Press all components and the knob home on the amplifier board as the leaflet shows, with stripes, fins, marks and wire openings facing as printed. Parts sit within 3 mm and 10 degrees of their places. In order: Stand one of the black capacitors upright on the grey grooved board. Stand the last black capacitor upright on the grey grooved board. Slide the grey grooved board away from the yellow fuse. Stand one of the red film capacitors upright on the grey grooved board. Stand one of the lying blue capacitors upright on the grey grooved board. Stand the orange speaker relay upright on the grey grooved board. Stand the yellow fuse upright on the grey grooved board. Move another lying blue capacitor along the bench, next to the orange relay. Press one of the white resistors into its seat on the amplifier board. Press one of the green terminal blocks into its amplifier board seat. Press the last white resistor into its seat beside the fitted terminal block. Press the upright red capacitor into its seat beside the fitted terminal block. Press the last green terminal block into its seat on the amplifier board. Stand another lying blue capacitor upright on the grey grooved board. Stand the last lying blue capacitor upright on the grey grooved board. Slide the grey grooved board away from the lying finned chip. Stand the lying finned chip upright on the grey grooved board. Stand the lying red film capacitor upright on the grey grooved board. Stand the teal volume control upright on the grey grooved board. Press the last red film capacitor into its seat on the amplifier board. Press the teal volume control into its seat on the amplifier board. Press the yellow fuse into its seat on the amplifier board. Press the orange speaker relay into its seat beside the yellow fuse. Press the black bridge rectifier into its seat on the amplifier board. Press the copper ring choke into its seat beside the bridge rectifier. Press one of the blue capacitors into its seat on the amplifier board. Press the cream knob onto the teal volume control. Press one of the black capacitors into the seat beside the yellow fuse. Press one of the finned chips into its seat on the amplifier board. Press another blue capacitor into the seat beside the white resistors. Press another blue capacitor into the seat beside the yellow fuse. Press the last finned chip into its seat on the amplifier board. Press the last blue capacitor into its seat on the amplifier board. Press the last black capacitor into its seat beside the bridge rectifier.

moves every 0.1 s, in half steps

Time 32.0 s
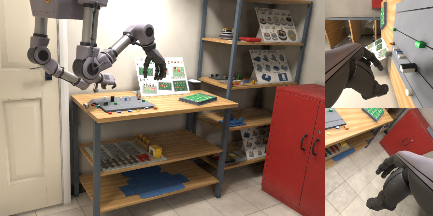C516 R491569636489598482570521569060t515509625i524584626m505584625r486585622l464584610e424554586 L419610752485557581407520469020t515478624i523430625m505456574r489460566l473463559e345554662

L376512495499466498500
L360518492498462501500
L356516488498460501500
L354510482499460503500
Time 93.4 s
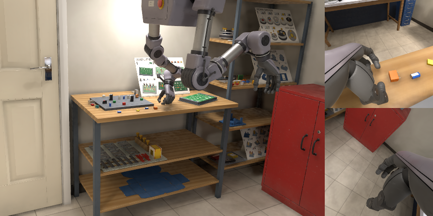C516 R615569596485598485585521548060t515509625i524584626m505584625r486585622l464584610e536554565 L505632744453587483453492588019t516477608i523430609m505456574r489460566l473462559e491544717

L456524477503500501500
L454532474
L472530484
L492524495
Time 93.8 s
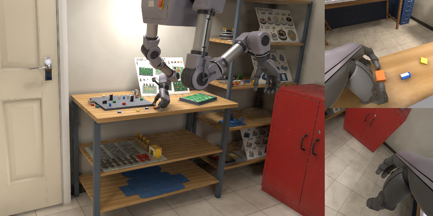C516 R615569596485598485585521548060t515509625i524584626m505584625r486585622l464584610e536554565 L498638739453587483453491588019t516477608i523430609m505456574r489460566l473462559e487545714

L497518499
L500512500
hold
hold
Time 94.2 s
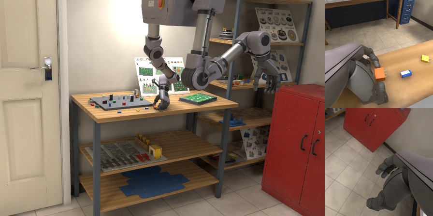C516 R615569596485598485585521548060t515509625i524584626m505584625r486585622l464584610e536554565 L498640739453587483453491588019t516477608i523431609m505456574r489460566l473462559e491545715

Lt500498500i500501500
Lt500495500i500504500
hold
Li500504500
Li500504500
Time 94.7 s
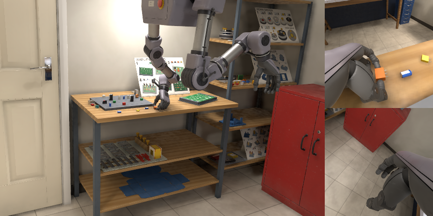C516 R614569596485598485585521548060t515509625i524584626m505584625r486585622l464584610e536554565 L498640739453587484453491588013t516473608i523434609m505456574r489460566l473462559e490545715

Lt500499500i500504500
Lt499502500i500500501
Lt500500499i500501499m500500499r500500499l500500499
Lt500499499i500502499m500500497r500500497l500500497
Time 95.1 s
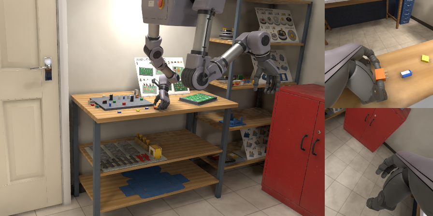C516 R614569596485598485585521548060t515509625i524584626m505584625r486585622l464584610e536554565 L498640739453587484453491588012t516473608i522437610m505456574r489460566l473462559e490545715

Lt500497500i500503499
Lt500498500m500500497r500500497l500500498
Lt500498500m500500497r500499497l500499498
Lm500500497
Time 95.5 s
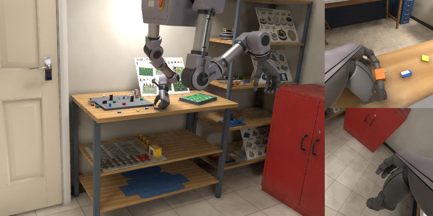C516 R614569596485598485585521548060t515509625i524584626m505584625r486585622l464584610e537554565 L498640739453587484453491588011t516473608i522437609m505456570r489459561l473462556e490545715

hold
L500494500t500498500
L500484500
L498472501
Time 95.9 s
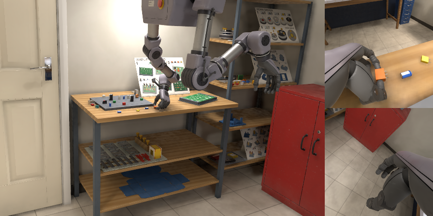C516 R615569596485598485585521548060t515509625i524584626m505584625r486585622l464584610e537554565 L498639739453587484453491588011t516473608i522437609m505456568r488459560l473461555e488545714

L496460500
L490452503503498505500
L482448506507494512500
L469466511515488521500
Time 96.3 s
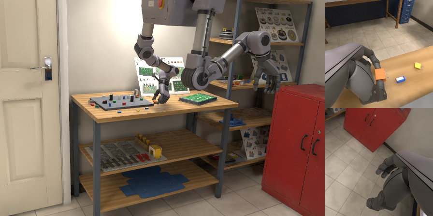C516 R614569596485598485585521548060t515509625i524584626m505584625r486585622l464584610e537554565 L496629740450585485452486587011t515473608i522437609m505456568r488459560l473461555e475544713

L459484517525484530500t500497499i500503499
L448498522533480536500m500500499
L442498528541476541500
L431494536551472546500i500502500
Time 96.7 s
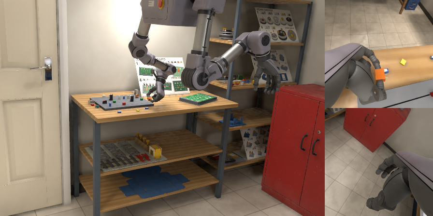C516 R615569596485598485585521548060t515509625i524584626m505584625r486585622l464584610e537554565 L485627745431572494448456573011t515472608i522438609m505456567r488459560l473461555e467543711

L428490543561470548500t501497499
L427484546571468544500m500500501
L429480549577468540500t501497499i500504498
L436476552584472531500t501496499m500499500
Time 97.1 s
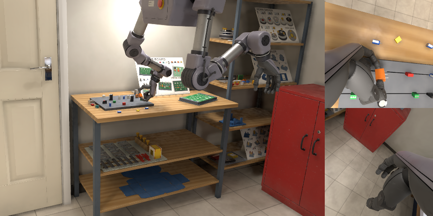C516 R615569596485598485585521548060t515509625i524584626m505584625r486585622l464584610e537554565 L471623753413549503455419536010t515472608i522437610m505456568r488459560l473461555e459542707

L447472552587476525500r500500499l500500499
L457466553593480515500m500500499
L469464553592484506500m500500499
L483464550592492494500
